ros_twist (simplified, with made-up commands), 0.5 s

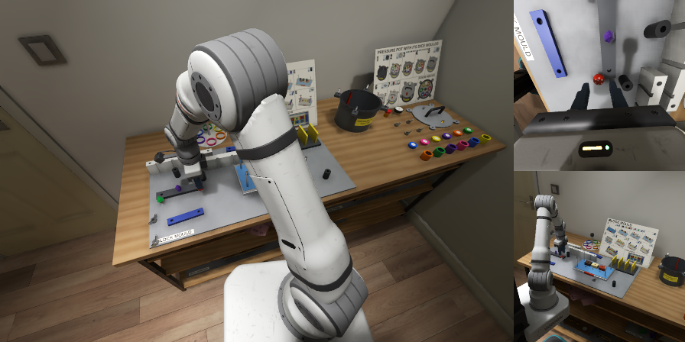R 463 306 76, 0 0 -100, 98 21 0, 37. Base. Camera 0 142 678, 63 -6 -77, -10 -99 0

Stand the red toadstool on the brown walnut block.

twist: {linear: {x: -0.002, y: 0.004, z: -0.059}, angular: {x: 0.00, y: 0.00, z: 0.00}}
gripper: {position: 0.037}
cmd_vel: {linear: {x: 0.000, y: 0.000}, angular: {z: 0.000}}
